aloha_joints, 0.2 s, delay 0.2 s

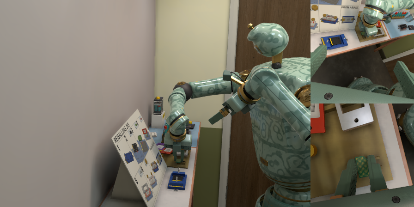R joints 97 21 -99 94 -142 127 144, 488 -138 741, -16 -36 -92, -91 41 0, 19. L joints 64 65 -16 132 -95 89 -12, 438 181 1025, 24 -76 -60, -79 -52 34, 110. Torso joints 172. Camera 911 1238 1307, -22 -95 -22, -98 22 2
[1.124, 1.126, -0.271, 2.302, -1.655, 1.556, -0.208, 1.00, 1.699, 0.369, -1.721, 1.648, -2.473, 2.225, 2.511, 0.17, 0.172]

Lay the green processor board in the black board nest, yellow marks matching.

[1.124, 1.126, -0.271, 2.302, -1.655, 1.555, -0.208, 1.00, 1.802, 0.303, -1.755, 1.674, -2.447, 2.233, 2.356, 0.15, 0.172]
